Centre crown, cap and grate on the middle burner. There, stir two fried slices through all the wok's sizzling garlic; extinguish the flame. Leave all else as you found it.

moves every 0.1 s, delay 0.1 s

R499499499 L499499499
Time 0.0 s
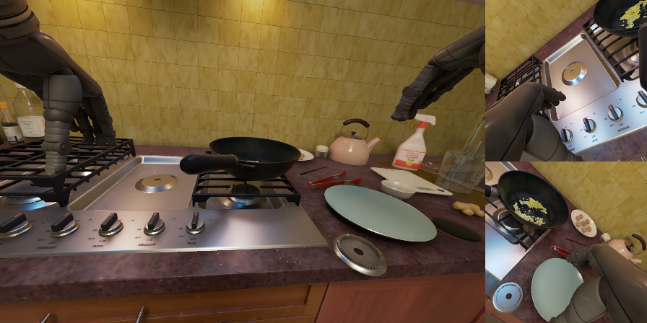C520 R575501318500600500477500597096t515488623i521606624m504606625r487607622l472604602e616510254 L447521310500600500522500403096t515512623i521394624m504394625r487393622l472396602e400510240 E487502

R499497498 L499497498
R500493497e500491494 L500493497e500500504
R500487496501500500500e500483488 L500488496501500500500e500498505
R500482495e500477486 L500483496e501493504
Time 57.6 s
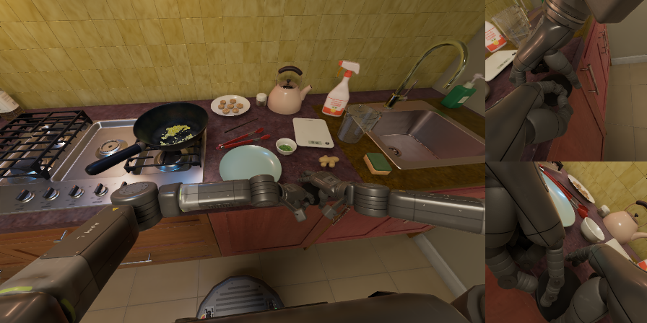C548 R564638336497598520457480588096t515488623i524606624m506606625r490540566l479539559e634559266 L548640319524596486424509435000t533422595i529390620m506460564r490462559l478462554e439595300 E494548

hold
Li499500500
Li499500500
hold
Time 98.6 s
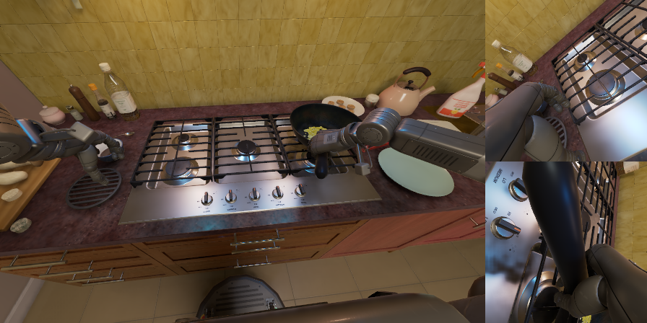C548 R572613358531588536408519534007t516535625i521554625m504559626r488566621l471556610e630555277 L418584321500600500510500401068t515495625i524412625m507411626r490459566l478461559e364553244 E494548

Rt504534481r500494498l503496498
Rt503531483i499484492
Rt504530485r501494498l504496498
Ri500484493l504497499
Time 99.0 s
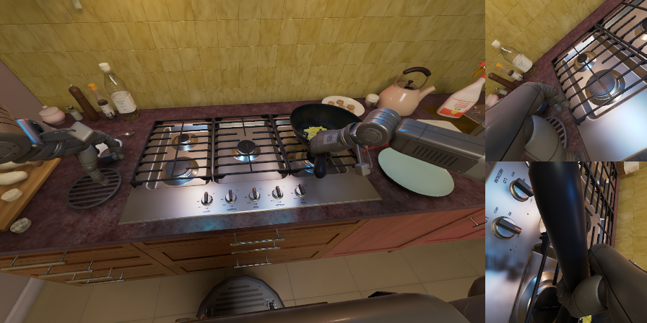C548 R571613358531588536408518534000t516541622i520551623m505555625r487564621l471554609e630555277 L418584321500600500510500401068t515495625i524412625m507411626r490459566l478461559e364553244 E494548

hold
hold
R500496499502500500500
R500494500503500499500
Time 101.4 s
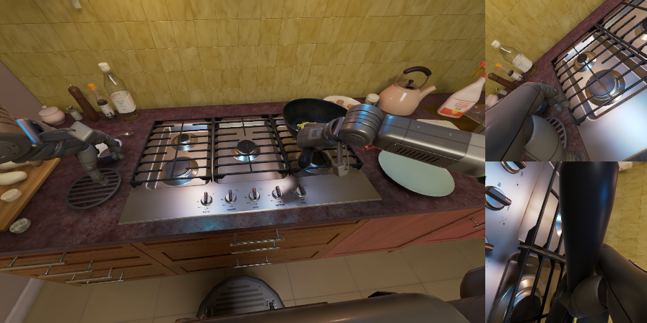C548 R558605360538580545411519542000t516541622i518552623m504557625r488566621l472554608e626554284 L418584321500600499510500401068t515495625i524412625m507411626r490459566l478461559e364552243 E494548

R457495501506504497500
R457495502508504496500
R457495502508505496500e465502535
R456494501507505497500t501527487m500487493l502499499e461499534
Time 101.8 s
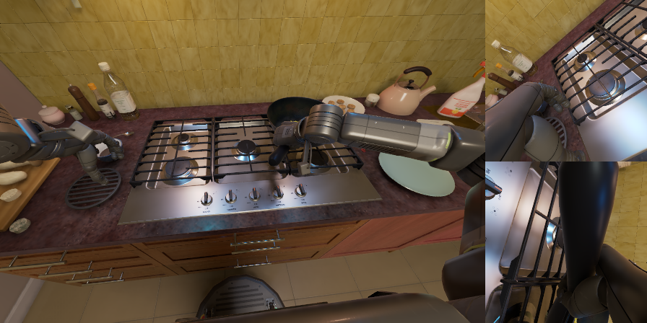C548 R540604361542580544414519547000t516541622i518552623m504557625r488566621l472554608e615556298 L418584321500600500510500401068t515495625i524412625m507411626r490459566l478461559e364553243 E494548

R456494501507504497500
R456495502507504496500
R456495502506505496500
R457495501506504496500
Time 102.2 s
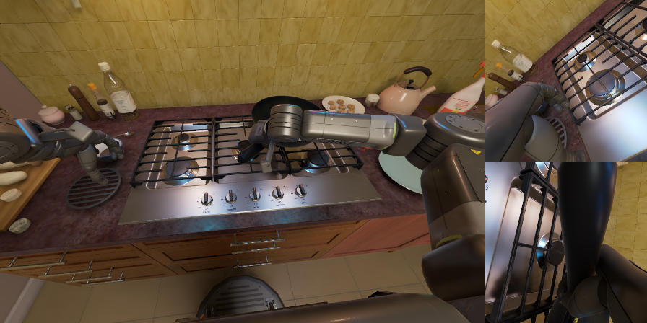C548 R521604362545579541418519554000t516541622i518551623m503557625r488566621l472553608e598556311 L418584321500600500510500401068t515495625i524412625m507411626r490459566l478461559e364553243 E494548

R457495501506504497500e452499520
R457495502506504497500e451498517 Le500497499
R457495502506504496500e449497514
R457494501507505496500e450499510 L501498498501500500500
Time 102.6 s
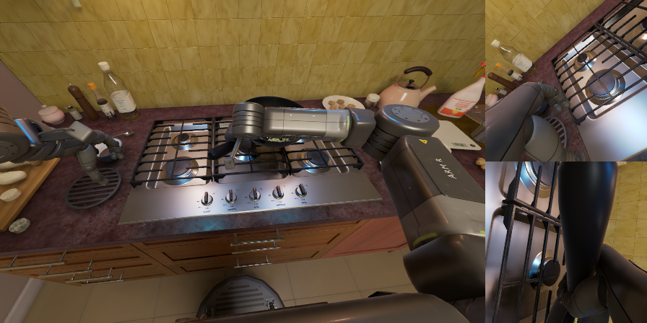C548 R503604363547580537421519559000t515541622i518551623m503557626r488566621l472553608e579557320 L418584321500600500510500401068t515495625i524412625m507411626r490459566l478461559e365552243 E494548

R458495501507505496500e449499507 L501499498
R461496501506504496500t500526488r500490496l502500500e452496504
R466499501505503496500e459499501
R472499500505502497500e465500499
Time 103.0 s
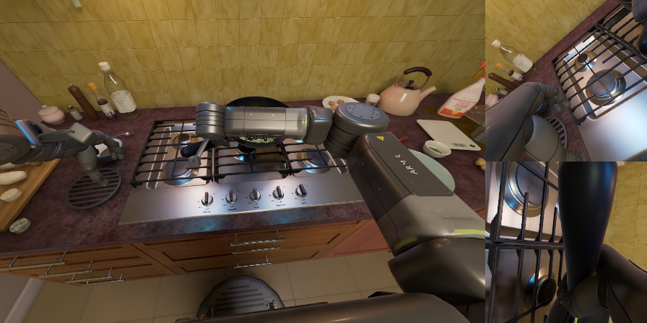C548 R487604364550579535425519564000t515541622i518551623m503557626r488566621l472553608e560558323 L418584321500600500510500401068t515495625i524412625m507411626r490459566l478461559e365552242 E494548

R478500500505502497500e471500498
R485502499504502498500e478500498
R490503499503501499500e486502498
R496504499502500499500e492502499
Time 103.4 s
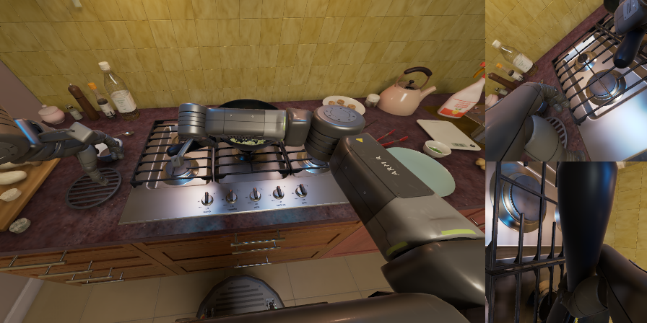C548 R476607364549581531427518566000t515541622i518551623m503557625r487566621l471554608e549559322 L419584321500600500510500401068t515495625i524412625m507411626r490459566l478461559e365552243 E494548

R499505498502500499500e497503499
R501504498501500500500e500505499
R500502498500500501500e500503499
R500504498499500501500e501504499
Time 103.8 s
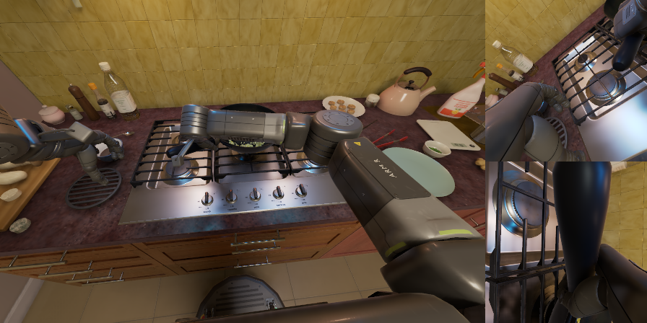C548 R475609365546584529426518565000t514541622i517551623m503556625r487565621l471553608e549562323 L419584321500600500510500401068t515495625i524412625m507411626r490459566l478461559e365552243 E494548

R501504498498500502500e501502500
R501503499498501503500e502502500
R502501499
R502500499499501502500
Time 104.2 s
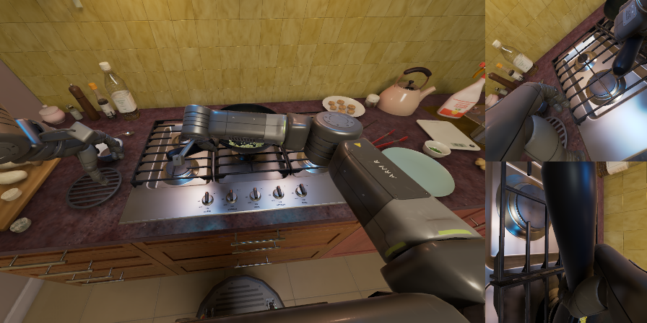C548 R475611364544586526426518565000t514541622i517551623m503555624r487564620l469553608e550562323 L419584321500600500510500401068t515495625i524412625m507411626r490459566l478461559e365552243 E494548

hold
hold
hold
hold
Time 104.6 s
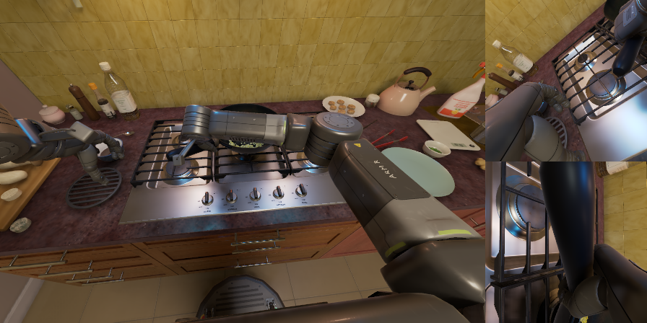C548 R475611364543586526426518565000t514541622i517551623m503555624r487564620l469554608e550563323 L419584321500600500510500401068t515495625i524412625m507411626r490459566l478461559e365552243 E494548

hold
R501496499503500499500m502490495l506499500
hold
hold
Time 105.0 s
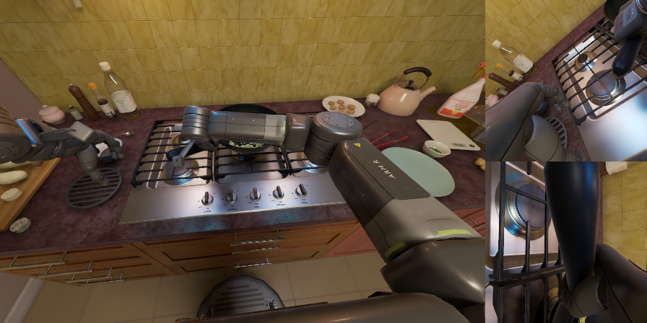C548 R475611364544585527426517565000t514541622i517551623m503555624r487564620l469554608e550562323 L419584321500600500510500401068t515495625i524412625m507411626r490459566l478461559e365552243 E494548

R501497498
R501500499497500502500t501522490m501491495r501493497l503498499
Rt500510497i501495498m500496498r500497499l502499500
R502499499t500499500i500501500m500501500r500501500l500501500
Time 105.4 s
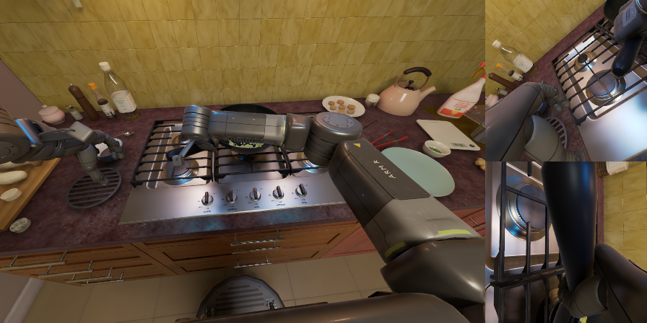C548 R474611364543586527426518565000t514541622i517551623m504554624r487564620l469554608e550563323 L419584321500600500510500401068t515495625i524412625m507411626r490459566l478461559e365552243 E494548

Rt500499500m500502500r500502500
Rt500499500i499501500m500502500r500502500l501503500
Rt500499500i499502500m500502500r500502500l501503500
Rt500496500i499505500m500505500r500504500l502505500
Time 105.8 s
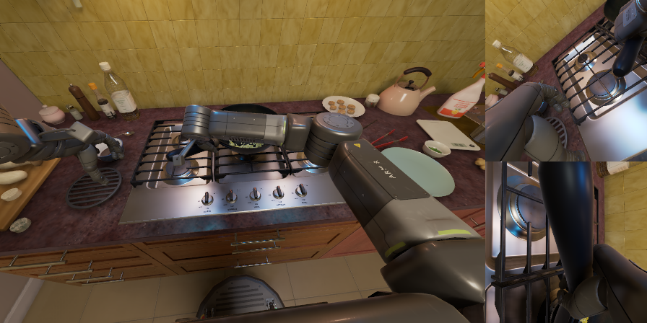C548 R475612364543586526426518565002t514538623i517553623m504556624r487566620l468555608e550563323 L419584321500600500510500401068t515495625i524412625m507411626r490459566l478461559e365552243 E494548

Rt500486501i501514501m500511500r500510501l503515501
Rt501477501i501521501m500519500r501514501l501517501
Rt501479501i503522501m500524499r501515501l502517501
Rt501488501i503514501m500514500r500511500l501513500
